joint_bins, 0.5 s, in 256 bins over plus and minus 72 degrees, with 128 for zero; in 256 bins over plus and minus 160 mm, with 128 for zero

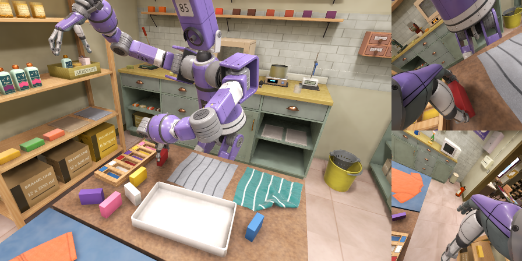R joints 132 45 -63 82 -105 102 -147, 552 -247 1319, 0 0 -100, 100 0 0, 96, tips 15 -12 123, 21 106 124, 4 106 125, -13 107 122. L joints 96 22 -104 99 110 -64 -83, 312 -21 846, 0 0 -100, 86 51 0, 74, tips 15 -3 125, 24 -92 125, 7 -92 125, -10 -40 59. Torso joints 460. Base. Camera 818 714 1449, -63 -63 -46, -72 69 4

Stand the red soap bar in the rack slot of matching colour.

128 128 128 128 128 128 128 255 128 128 128 128 128 128 128 128 128 128 128 128 131 129 130 132 129 127 132 156 129 127 127 128 128 128 128 128 128 128 127 127 128 128 128 128
